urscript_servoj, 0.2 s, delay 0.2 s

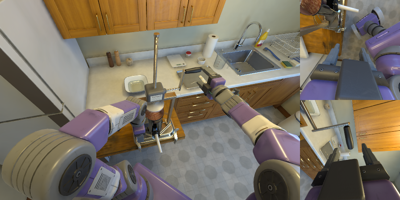R joints -44 28 -30 102 -61 -33 -45, 581 87 541, 68 71 -17, 12 12 99, 72. L joints 54 -21 43 141 -7 50 -53, 244 235 346, 0 -1 -100, -71 -71 1, 64. Torso joints 399. Camera 34 40 967, 53 33 -78, 53 -85 0
servoj([-0.7702, 0.4940, -0.5295, 1.7873, -1.0631, -0.5753, -0.7785]) # right
rq_move(61) # right
servoj([0.9422, -0.3596, 0.7530, 2.4660, -0.1214, 0.8771, -0.9220]) # left
rq_move(81) # left
set_torso([0.399])

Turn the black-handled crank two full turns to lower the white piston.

servoj([-0.7739, 0.3380, -0.5456, 1.9311, -1.1409, -0.5696, -0.7837]) # right
servoj([0.9431, -0.3584, 0.7535, 2.4653, -0.1227, 0.8765, -0.9214]) # left
